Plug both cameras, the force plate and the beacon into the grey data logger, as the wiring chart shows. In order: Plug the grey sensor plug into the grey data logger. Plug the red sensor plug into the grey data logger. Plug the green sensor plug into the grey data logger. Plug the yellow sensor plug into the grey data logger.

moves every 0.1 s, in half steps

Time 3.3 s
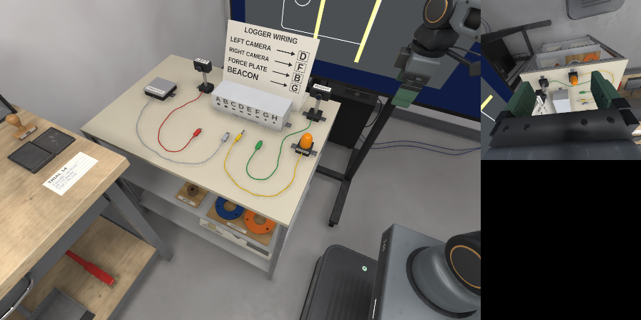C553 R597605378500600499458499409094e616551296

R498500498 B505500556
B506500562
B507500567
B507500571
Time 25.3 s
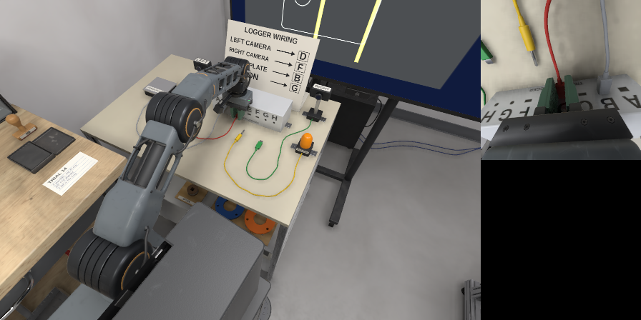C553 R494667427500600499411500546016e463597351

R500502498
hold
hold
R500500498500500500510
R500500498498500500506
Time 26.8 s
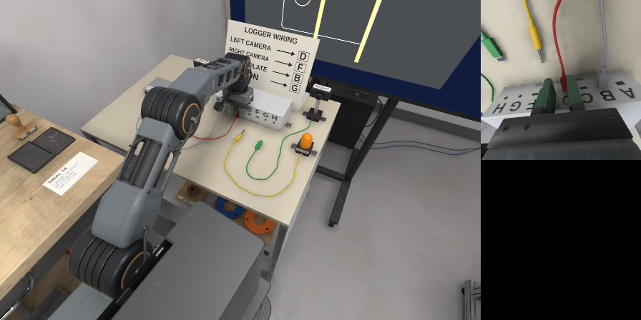C553 R495662423500600501411500546022e463591347

R550490416
R554498412
R550502416
R544502425498502500500
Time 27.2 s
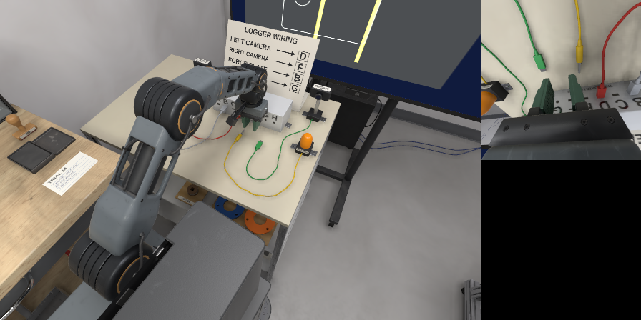C553 R507661405500600501411500546028e467579337

R532500448
R519500470
R508502486
hold
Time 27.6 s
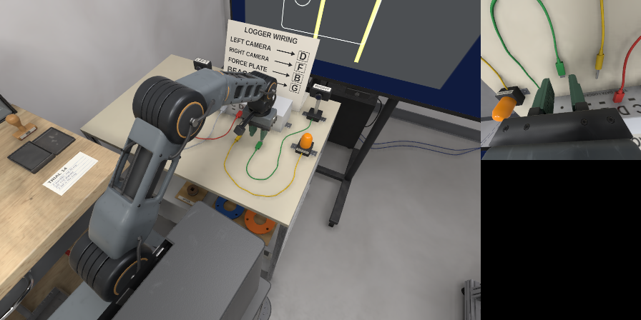C553 R512661397500600500412500547028e469576333

hold
hold
hold
R500516498500498500500
R499538496
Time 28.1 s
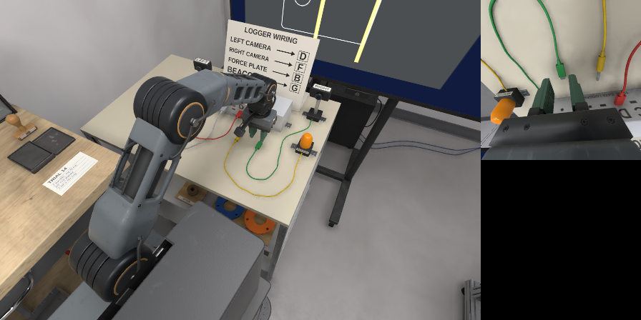C553 R512664396500600500411500546028e469577333

R499558494500496500500
R499564496
R498550498500498500500
R498530500
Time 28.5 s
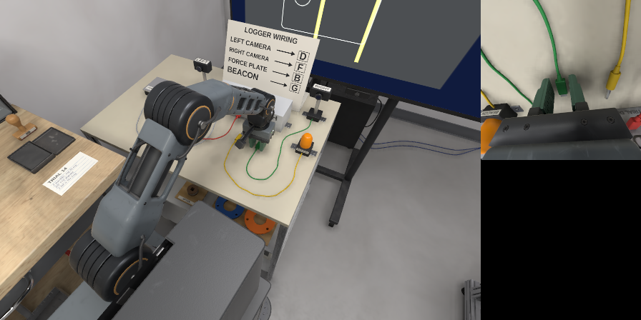C553 R511676396500600500410500545028e471581336

R500514498
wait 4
R500500500500500500472
hold
hold
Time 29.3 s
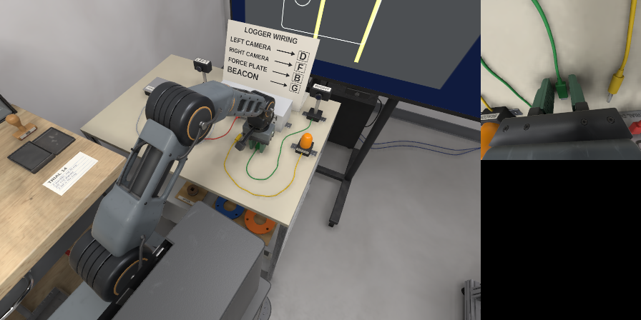C553 R512677396500600500410500545028e472582336

hold
hold
hold
hold
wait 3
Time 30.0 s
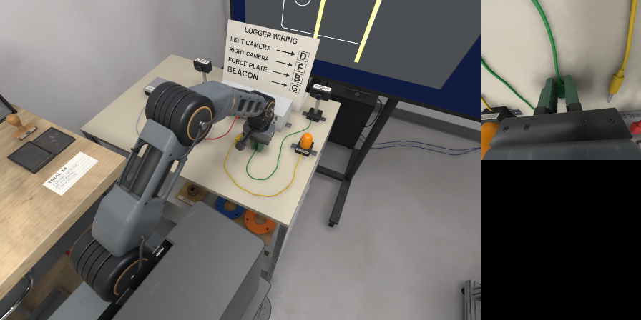C553 R512677396500600500410500545016e472582336

R498482502
R495464509
R488460537
R479466565500502500500
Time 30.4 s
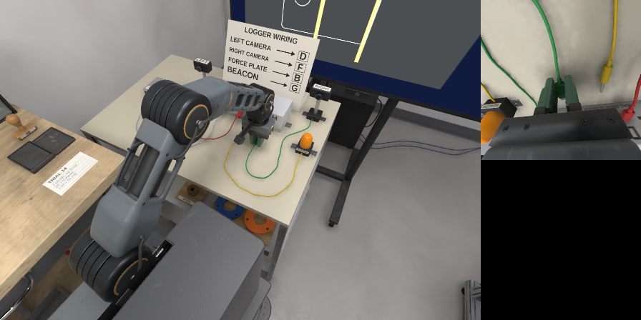C553 R510671399500600500411500545016e470581337

R477480577
R482490574500502500500
R493498554
R502500532
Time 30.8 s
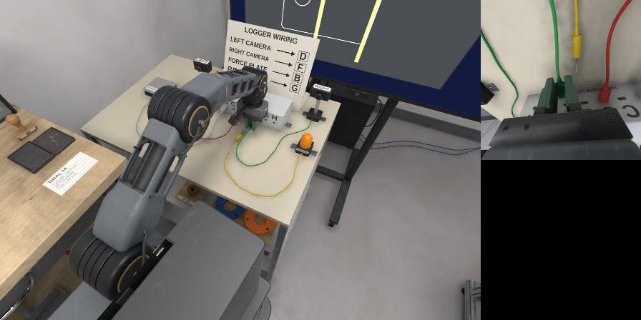C553 R507668414500600499411500546016e469590344

R504500513502500500500
hold
hold
hold
hold
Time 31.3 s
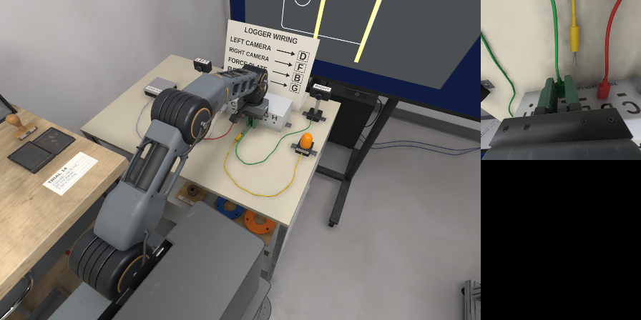C553 R507668416500600500411500546016e469591345

R503498504
R503498506
R503500508
R504500510
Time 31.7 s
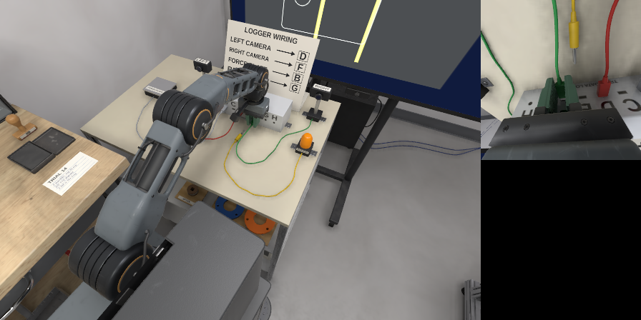C553 R508667417500600500411500546016e470593346

R506500511
R506500513
R509500517
R509500519
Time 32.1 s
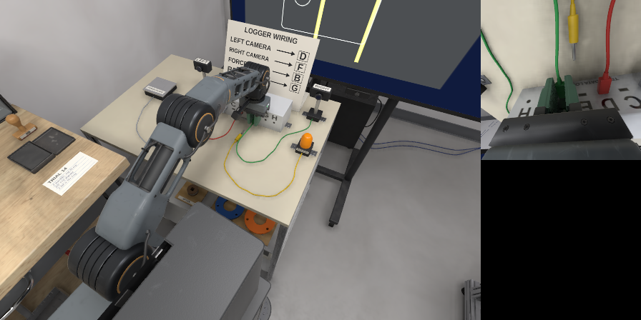C553 R509667419499600499411500546016e470597347

hold
hold
R503500506
R500500500
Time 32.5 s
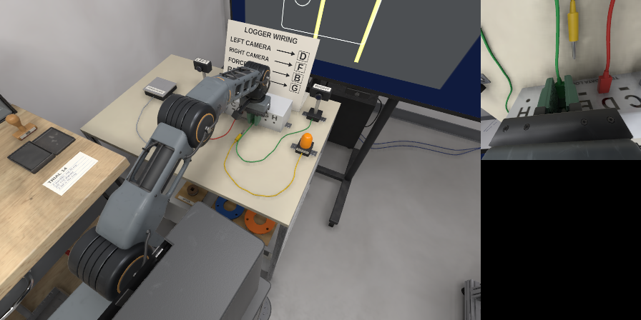C553 R509667419500600499411500546016e470597347

R500500498
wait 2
R500500498500500500510
R500500498500500500506
hold
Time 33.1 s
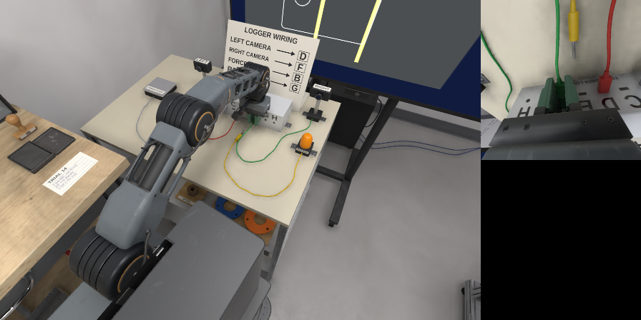C553 R509667419500600500411500546016e470596347

hold
hold
hold
hold
hold
